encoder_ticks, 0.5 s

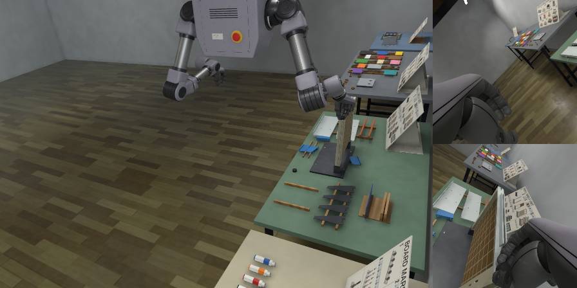R joints -34 24 115 -5 -50 44, 299 -400 339, 0 0 -100, 92 -39 0, 13, tips 17 31 124, 21 57 124, 5 62 125, -12 43 56, -28 40 51. L joints -32 10 132 1 -49 1, 350 307 435, 26 11 -96, -96 12 -24, 25, tips 15 -27 124, 22 -67 125, 5 -66 125, -11 -40 66, -27 -38 59. Torso joints 782. Base. Camera -1293 -675 1095, 73 47 -49, 49 -87 -10
1657,2318,3358,1986,1483,2551,13,17,31,124,21,57,124,5,62,125,-12,43,56,-28,40,51,1687,2161,3549,2054,1496,2054,25,15,-27,124,22,-67,125,5,-66,125,-11,-40,66,-27,-38,59,782,0,0,2048

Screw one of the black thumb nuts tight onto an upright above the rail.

1669,2289,3356,1937,1444,2611,1,19,52,117,21,51,122,5,50,120,-12,42,58,-28,39,53,1685,2160,3549,2055,1496,2053,25,15,-27,124,22,-67,125,5,-66,125,-11,-40,66,-27,-38,59,782,0,0,2048
